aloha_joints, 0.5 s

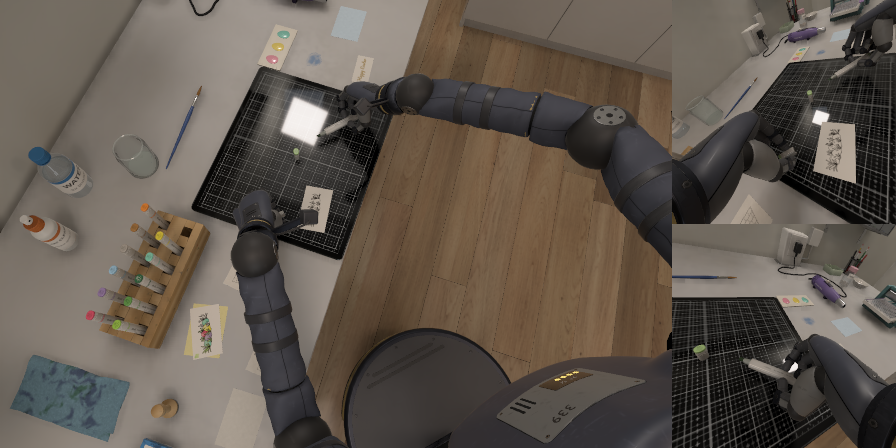R joints 71 16 -95 50 -110 30 -131, 723 -60 29, -2 34 -94, 100 3 0, 3, tips 18 33 107, 19 58 108, 7 44 67, -10 42 59, -21 40 54. L joints 17 14 -10 99 22 -70 18, 584 174 45, 5 -27 -96, -100 0 -5, 1, tips 16 -34 124, 16 -55 125, 7 -45 62, -10 -43 56, -22 -42 51. Torso joints 683. Camera 264 215 881, 28 -16 -95, -45 -89 2
[0.294, 0.242, -0.175, 1.725, 0.381, -1.225, 0.309, 0.02, 0.016, -0.034, 0.124, 0.016, -0.055, 0.125, 0.007, -0.045, 0.062, -0.010, -0.043, 0.056, -0.022, -0.042, 0.051, 1.238, 0.283, -1.665, 0.871, -1.925, 0.525, -2.280, 0.03, 0.018, 0.033, 0.107, 0.019, 0.058, 0.108, 0.007, 0.044, 0.067, -0.010, 0.042, 0.059, -0.021, 0.040, 0.054, 0.683]

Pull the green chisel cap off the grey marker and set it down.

[0.271, 0.236, -0.181, 1.674, 0.377, -1.156, 0.290, 0.00, 0.016, -0.044, 0.121, 0.018, -0.044, 0.122, 0.006, -0.045, 0.062, -0.010, -0.043, 0.055, -0.022, -0.042, 0.051, 1.239, 0.284, -1.665, 0.873, -1.927, 0.526, -2.278, 0.01, 0.018, 0.035, 0.106, 0.019, 0.054, 0.106, 0.007, 0.044, 0.067, -0.010, 0.042, 0.059, -0.021, 0.041, 0.053, 0.683]
